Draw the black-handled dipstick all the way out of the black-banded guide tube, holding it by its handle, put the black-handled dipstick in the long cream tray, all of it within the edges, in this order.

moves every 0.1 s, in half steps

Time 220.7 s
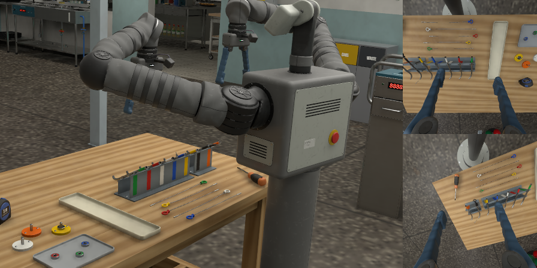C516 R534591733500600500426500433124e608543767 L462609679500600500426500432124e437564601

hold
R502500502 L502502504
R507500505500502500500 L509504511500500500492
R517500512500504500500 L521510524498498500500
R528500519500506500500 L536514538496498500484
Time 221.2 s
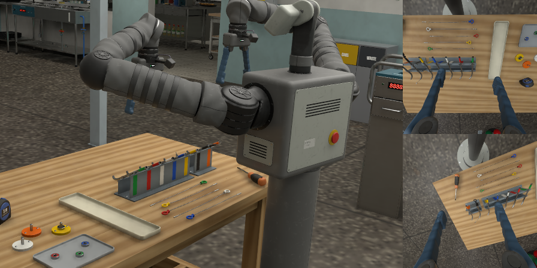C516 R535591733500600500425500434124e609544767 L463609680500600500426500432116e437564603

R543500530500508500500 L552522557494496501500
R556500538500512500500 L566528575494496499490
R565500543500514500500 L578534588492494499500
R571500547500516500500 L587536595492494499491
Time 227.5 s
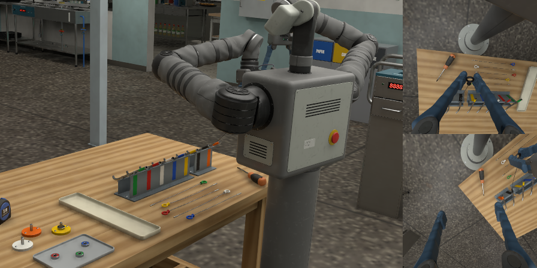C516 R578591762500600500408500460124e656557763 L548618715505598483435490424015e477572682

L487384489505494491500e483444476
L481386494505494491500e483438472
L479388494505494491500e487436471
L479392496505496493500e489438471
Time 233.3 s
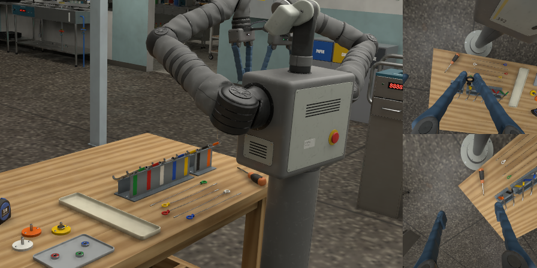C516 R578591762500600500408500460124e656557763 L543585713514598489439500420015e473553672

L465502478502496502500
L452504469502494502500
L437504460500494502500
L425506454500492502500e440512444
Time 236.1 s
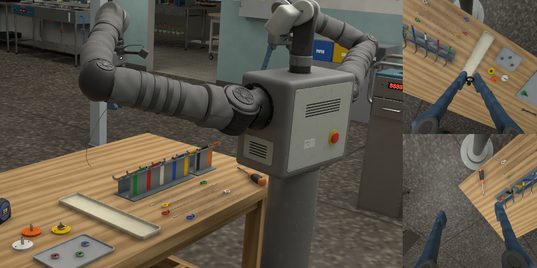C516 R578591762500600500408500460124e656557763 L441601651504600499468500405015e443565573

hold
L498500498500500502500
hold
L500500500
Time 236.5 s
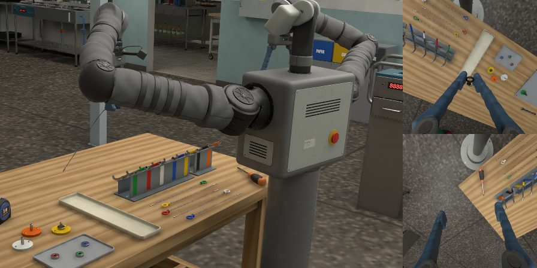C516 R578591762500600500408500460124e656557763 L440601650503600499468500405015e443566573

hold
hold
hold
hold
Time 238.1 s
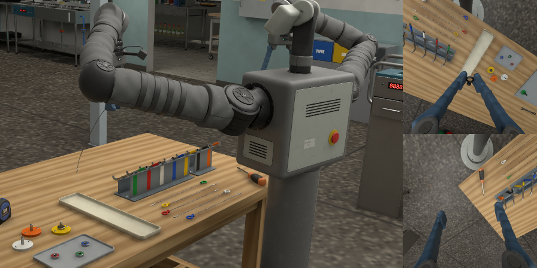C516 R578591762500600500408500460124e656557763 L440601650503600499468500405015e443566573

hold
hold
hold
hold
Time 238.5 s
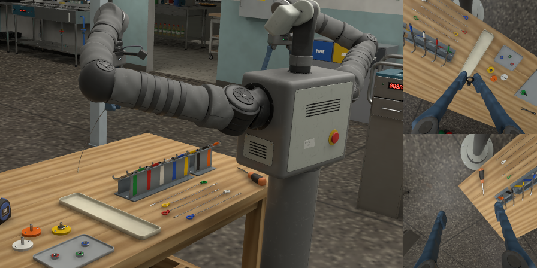C516 R578591762500600500408500460124e656557763 L440601650503600499468500405015e443566573

hold
hold
hold
hold
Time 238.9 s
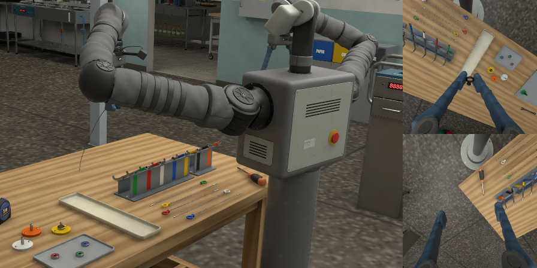C516 R578591762500600500408500460124e656557763 L440601650503600499468500405015e443566573

hold
hold
hold
hold
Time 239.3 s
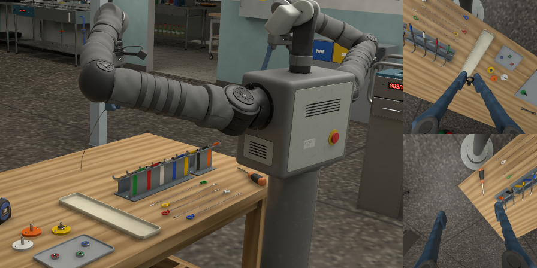C516 R578591762500600500408500460124e656557763 L440601650503600499468500405015e443566573

hold
hold
hold
hold
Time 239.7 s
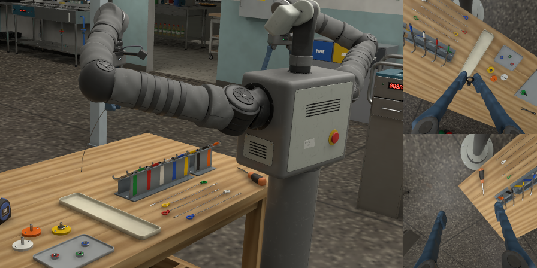C516 R578591762500600500408500460124e656557763 L440601650503600499468500405015e443566573

hold
hold
hold
hold
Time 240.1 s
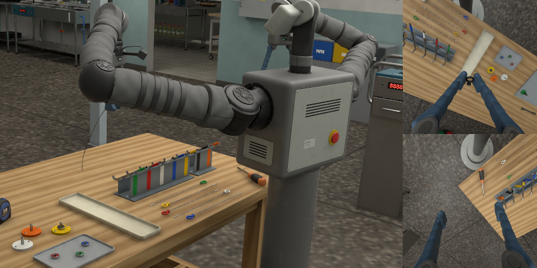C516 R578591762500600500408500460124e656557763 L440601650503600499468500405015e443566573

hold
hold
hold
hold
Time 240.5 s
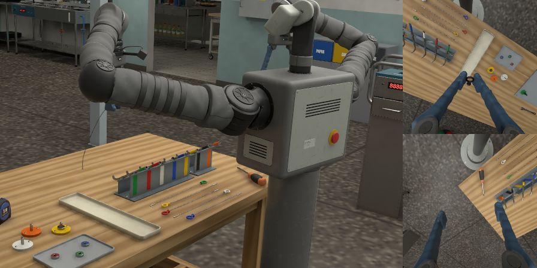C516 R578591762500600500408500460124e656557763 L440601650503600499468500405015e443566573

hold
hold
hold
hold
hold
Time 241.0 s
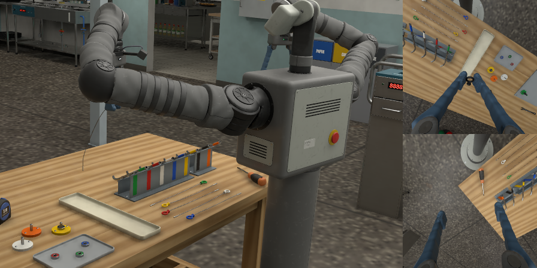C516 R578591762500600500408500460124e656557763 L440601650503600499468500405015e443566573

hold
hold
hold
hold
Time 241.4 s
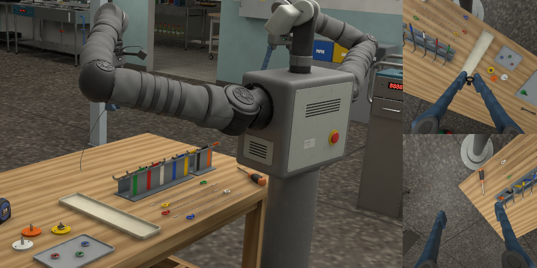C516 R578591762500600500408500460124e656557763 L440601650503600499468500405015e443566573

hold
hold
hold
hold
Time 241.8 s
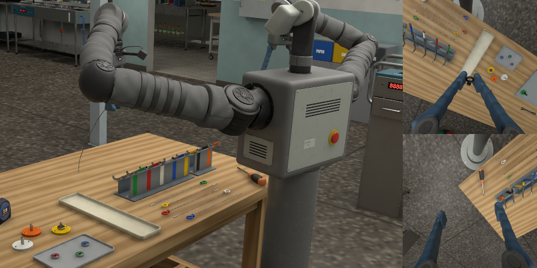C516 R578591762500600500408500460124e656557763 L440601650503600499468500405015e443566573

hold
hold
hold
hold
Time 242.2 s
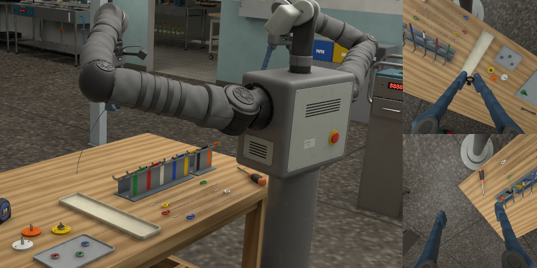C516 R578591762500600500408500460124e656557763 L440601650503600499468500405015e443566573

hold
hold
hold
hold
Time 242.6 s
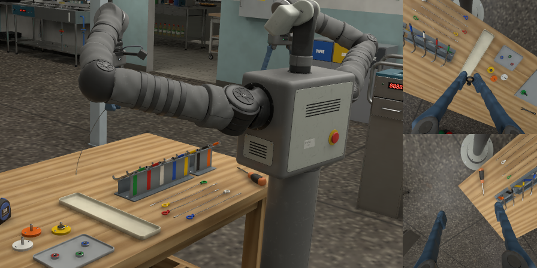C516 R578591762500600500408500460124e656557763 L440601650503600499468500405015e443566573

hold
hold
hold
hold
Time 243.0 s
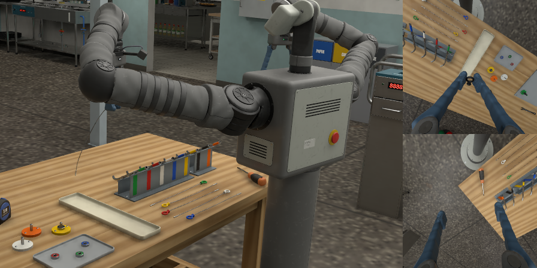C516 R578591762500600500408500460124e656557763 L440601650503600499468500405015e443566573

hold
hold
hold
hold
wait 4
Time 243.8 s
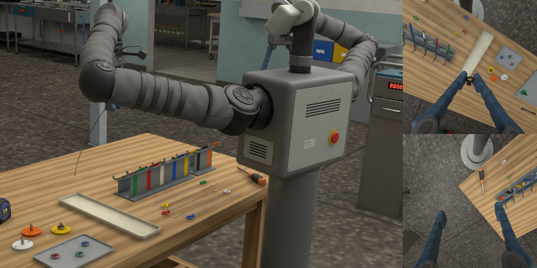C516 R578591762500600500408500460124e656557763 L440601650503600499468500405015e443566573

hold
hold
hold
hold
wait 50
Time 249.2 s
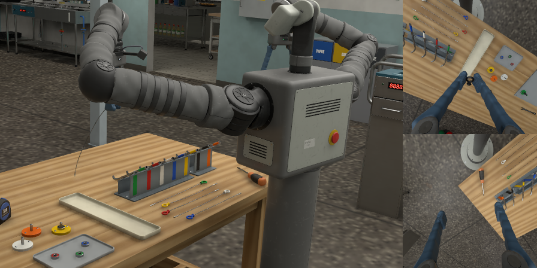C516 R578591762500600500408500460124e656557763 L440601650503600499468500405015e443566573

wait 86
L500502500
L502504502
L503510506
L505518512
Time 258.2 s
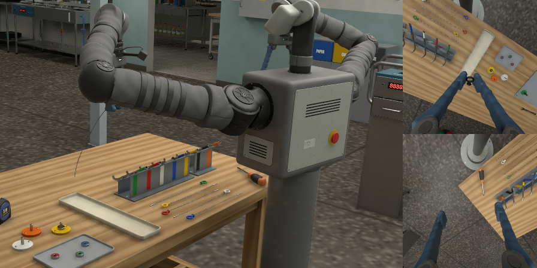C516 R578591762500600500408500460124e656557763 L440602651503600499468500405015e443566573

L508528515
L510536519
L512540521
L512542523
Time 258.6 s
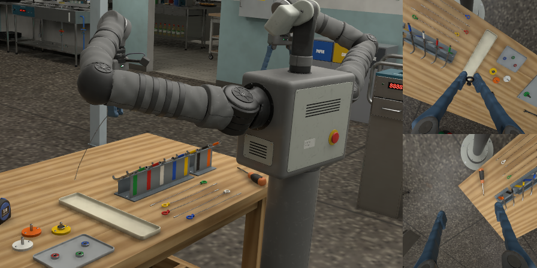C516 R578591762500600500408500460124e656557763 L442608653503600499468500405015e442567575

L513542525
L512542523
L510538521
L508532517
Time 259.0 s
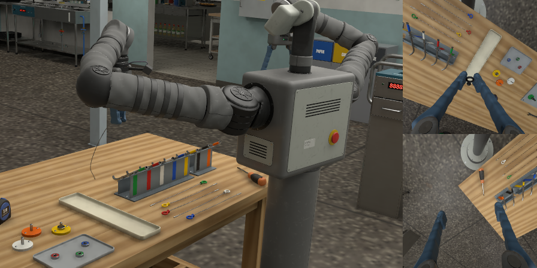C516 R578591762500600500408500460124e656557763 L443614657503600499468500405015e441570577

L505522513
L505514508
hold
hold
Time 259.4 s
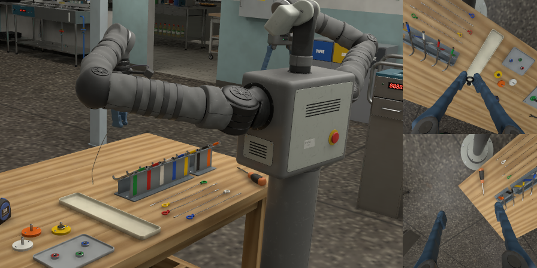C516 R578591762500600500408500460124e656557763 L444616658503600499468500405015e440571578

hold
hold
hold
hold
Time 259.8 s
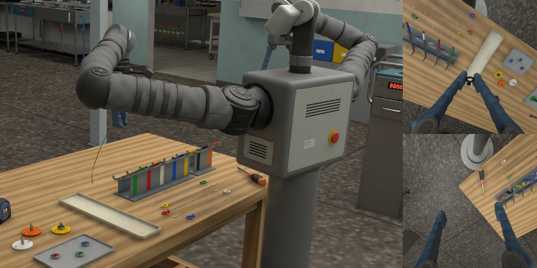C516 R578591762500600500408500460124e656557763 L444616658503600499468500405015e440571578

hold
hold
hold
hold
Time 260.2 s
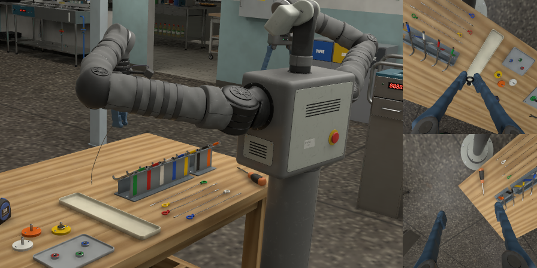C516 R578591762500600500408500460124e656557763 L444616658503600499468500405015e440571578

hold
hold
hold
hold
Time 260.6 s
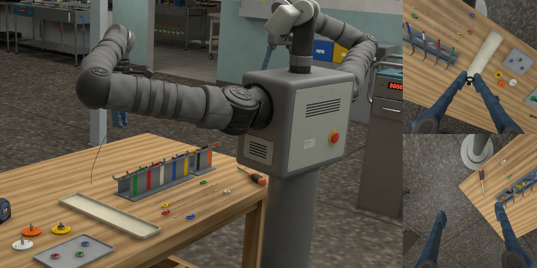C516 R578591762500600500408500460124e656557763 L444616658503600499468500405015e440571578

hold
hold
hold
hold
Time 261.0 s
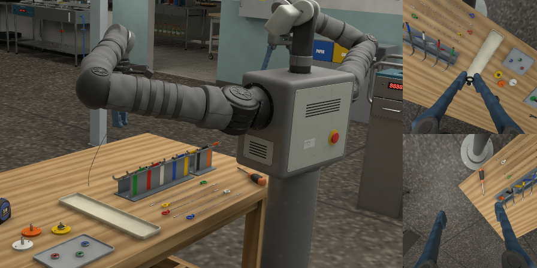C516 R578591762500600500408500460124e656557763 L444616658503600499468500405015e440571578

hold
hold
hold
hold
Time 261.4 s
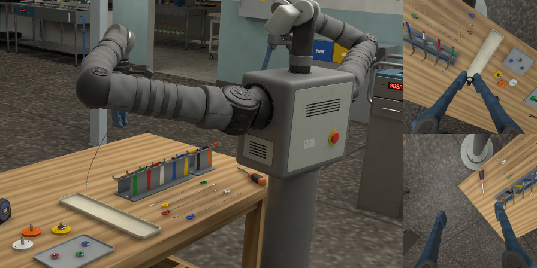C516 R578591762500600500408500460124e656557763 L444616658503600499468500405015e440571578

hold
hold
hold
hold
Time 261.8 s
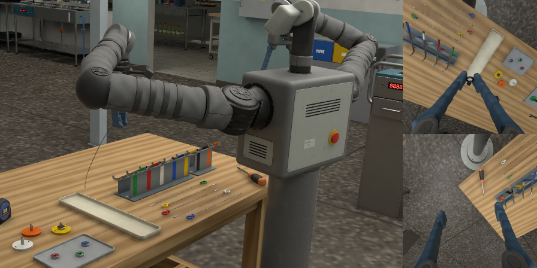C516 R578591762500600500408500460124e656557763 L444616658503600499468500405015e440571578

hold
hold
hold
hold
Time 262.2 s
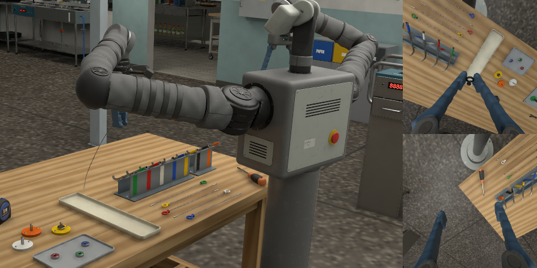C516 R578591762500600500408500460124e656557763 L444616658503600499468500405015e440571578

hold
hold
hold
hold
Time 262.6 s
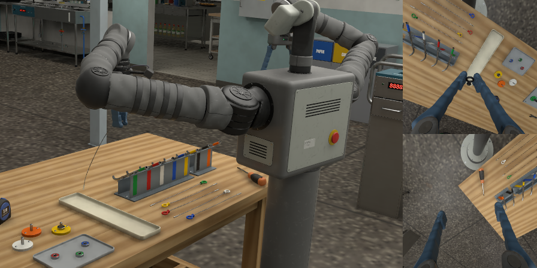C516 R578591762500600500408500460124e656557763 L444616658503600499468500405015e440571578

hold
hold
hold
hold
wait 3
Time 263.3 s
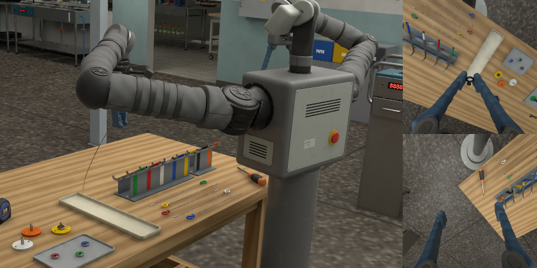C516 R578591762500600500408500460124e656557763 L444616658503600499468500405015e440571578

hold
hold
hold
hold
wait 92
